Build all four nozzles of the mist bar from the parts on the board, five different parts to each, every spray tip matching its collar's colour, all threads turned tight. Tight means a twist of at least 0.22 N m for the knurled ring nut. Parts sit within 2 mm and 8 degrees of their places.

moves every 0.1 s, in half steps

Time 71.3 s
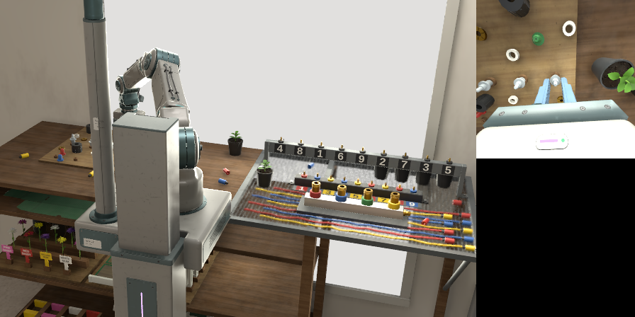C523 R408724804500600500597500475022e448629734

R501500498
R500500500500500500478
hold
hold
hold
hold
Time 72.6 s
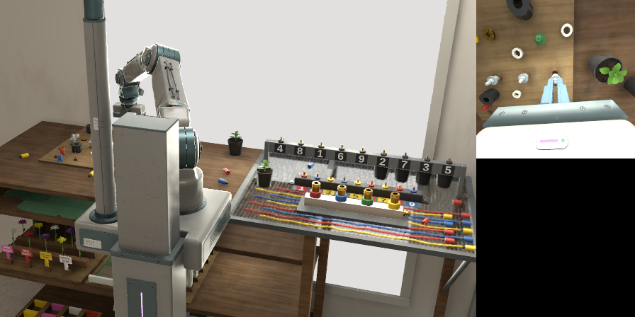C523 R408715804500600500597500475006e448625733

R518398492
R536396484
R558408471
R577426461
R591452453e568428455
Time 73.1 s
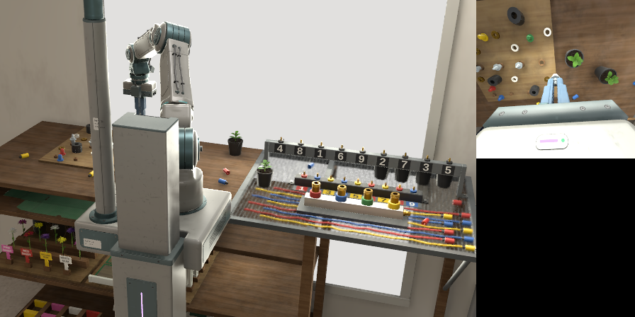C523 R422692797500600501597500475006e457606724

R598472450
R603488449
R603494447
R606500446
R606500446497498501500
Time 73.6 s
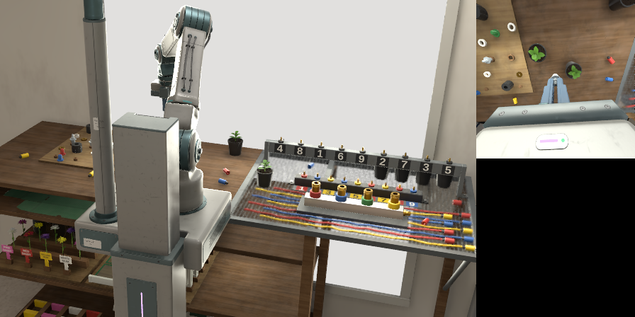C523 R449690783500600501597500475006e473591711

R603500447
R603498447
R603498447
R606498446
R606500446
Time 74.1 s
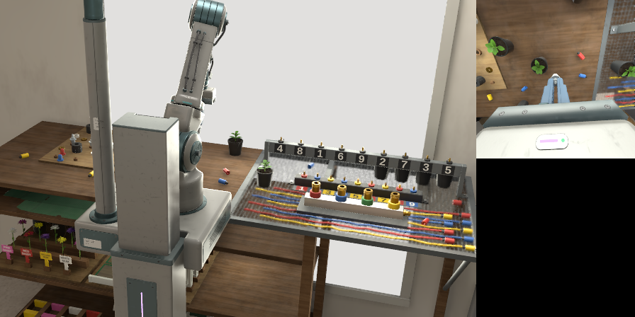C523 R476689769500600500597500476006e484583698

R603500447e539482455
R603500447e538486457
R603500447e533488457
R604500445e530488460
R604500445
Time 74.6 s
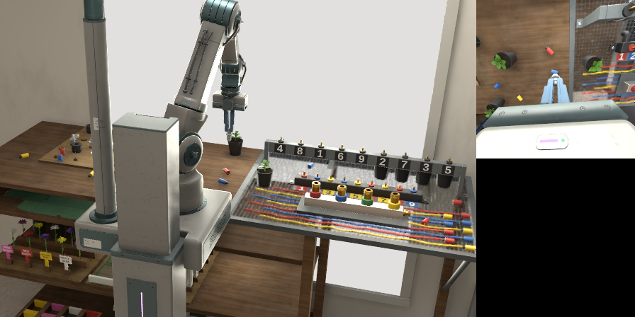C523 R503690755500600500597500476006e494579687

R605498448
R605500448
R603500447
R603500447
R604500445
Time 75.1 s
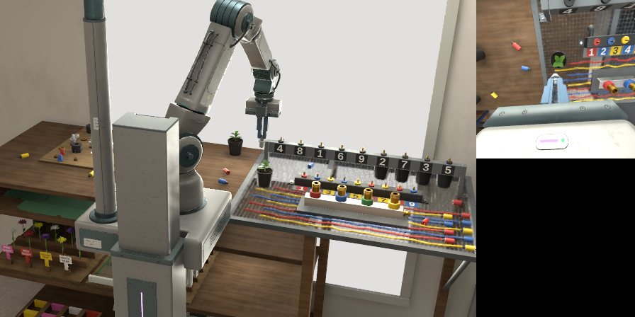C523 R531689742500600500597500476006e502578679

R604500445
R605500448
R605500448
R603500447e546516475
R602500445
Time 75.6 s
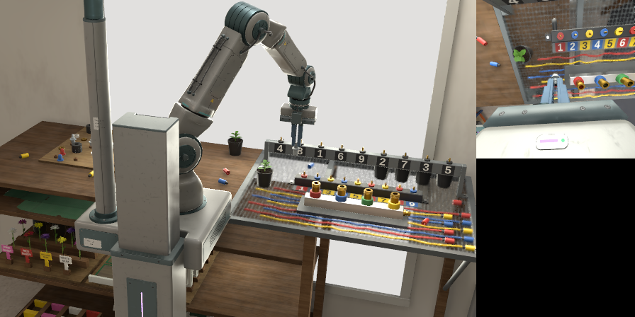C523 R558689728500600500597500476006e512581672

R604500445
R603502447
R605502448
R603500447
R603500447
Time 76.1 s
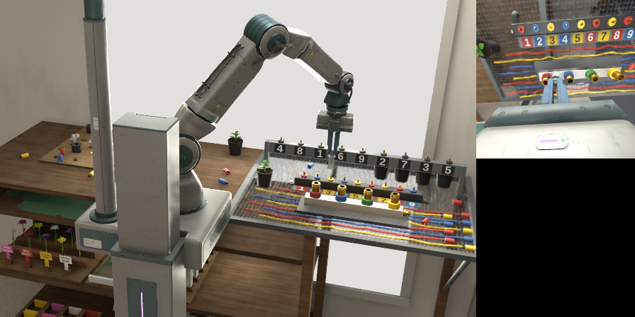C523 R586689714500600500597500476006e524588667

R603500447
R604502445
R603502447
R603500447
R603500447e558566482
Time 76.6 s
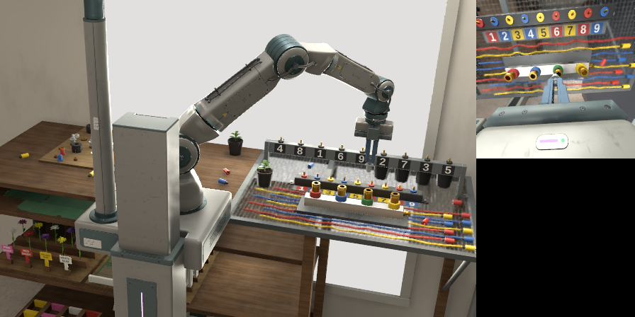C523 R613689700500600500597500476006e538600663

R602508447
R596516451500500500500
R568526466
R539534481
R514522492
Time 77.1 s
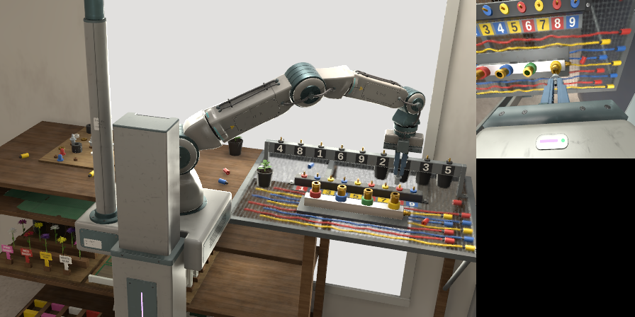C523 R631695691499600500597501476006e551618661

R503508499
hold
hold
hold
R499514502
R499530504
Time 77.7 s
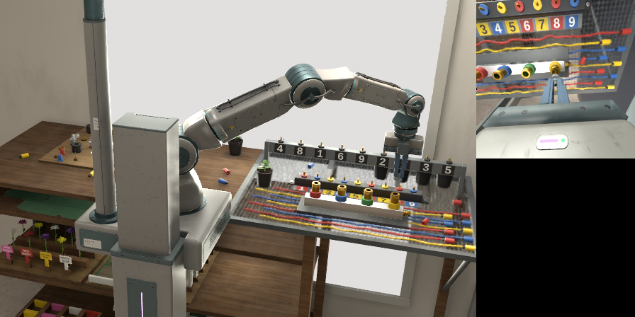C523 R631697691500600500597500476006e551619661

R499540504
R501538503
R499532502
R499528502
R500526500
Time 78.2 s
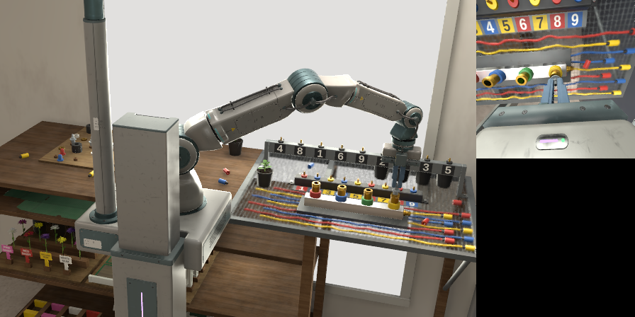C523 R631706692500600500597500476006e553623662

R500524500
R500514500
hold
hold
R500500500
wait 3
R500500500500500500516
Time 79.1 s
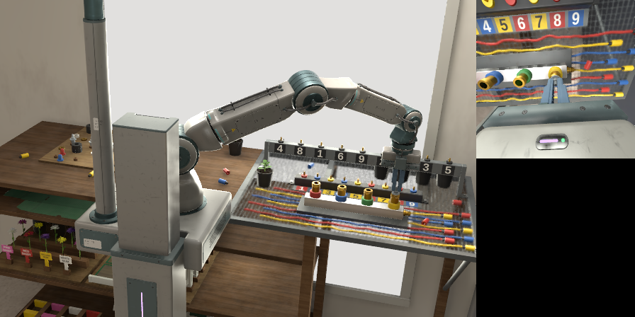C523 R631708692500600500597500476006e553624662

hold
hold
hold
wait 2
R499482502
R492462503
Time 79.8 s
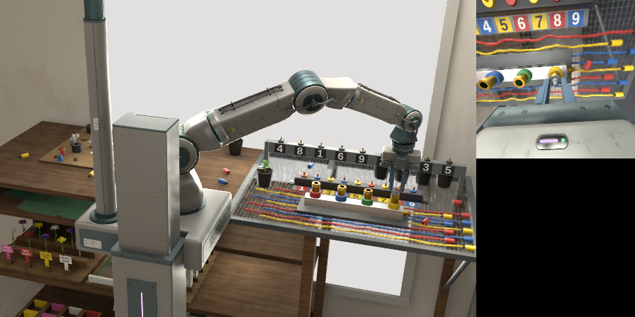C523 R631708692500600500597500476022e553623662

R465450514
R432454528
R408468540
R398486543500500500512
R396496544
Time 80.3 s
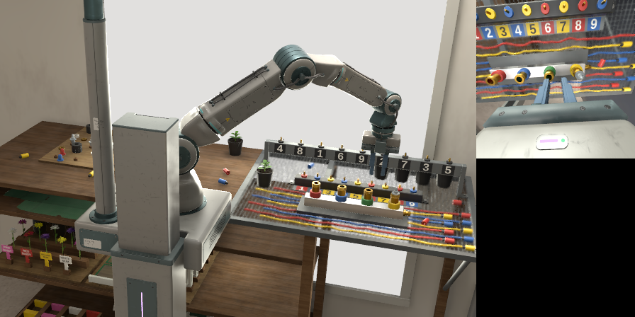C523 R614698699500600500597500476034e542605663

R396498544
R395498546
R396500544
R394500543
R394498543
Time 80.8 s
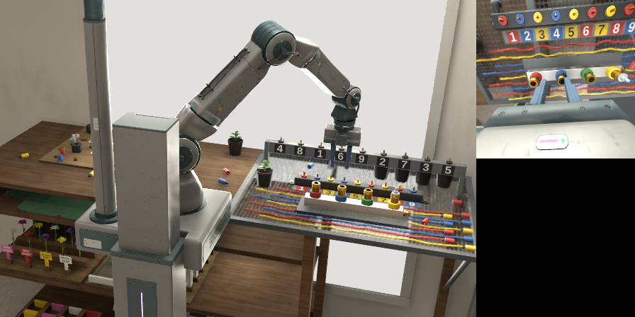C523 R586698710500600500597500476034e528591667

R396498544e452466514
R396500544e455470513
R396500544
R395498546500498500500
R396498544
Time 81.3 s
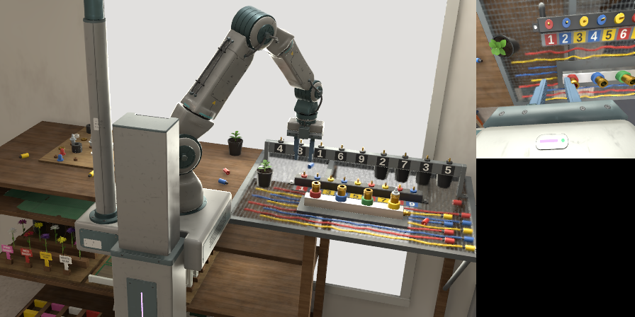C523 R559698722501600500597500476034e515583671

R396500544
R396500544
R394500543
R394500543
R396498544
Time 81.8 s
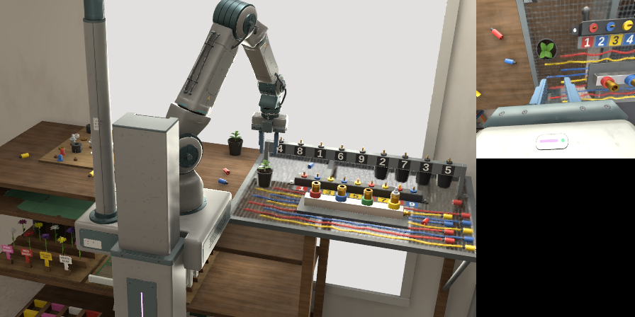C523 R531698733501600500597499476034e503579677

R396500544
R396500544
R396500544e470498523
R396500544
R396500544
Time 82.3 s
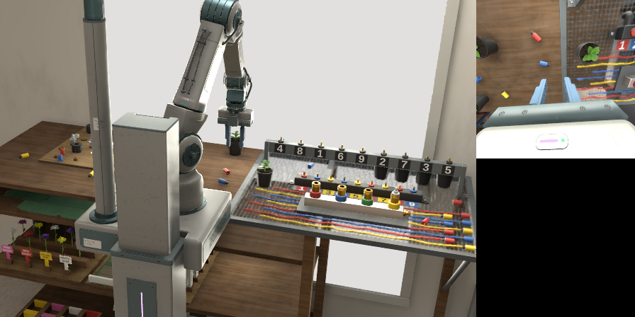C523 R503698744500600500597500476034e493578684

R396500544
R394500543
R396500544
R396500544
R396500544
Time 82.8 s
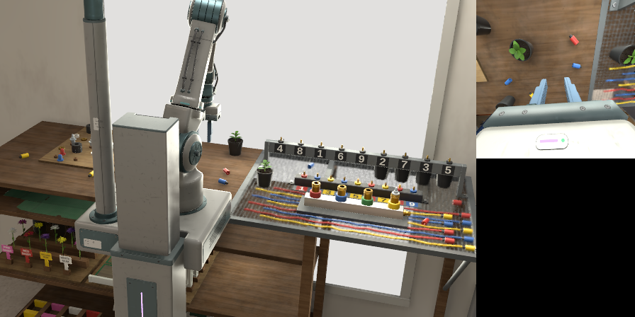C523 R476698756500600500597500476034e483580693

R396500544
R396500544
R396500544e465522542
R394500543e463526542
R396500544e458530542
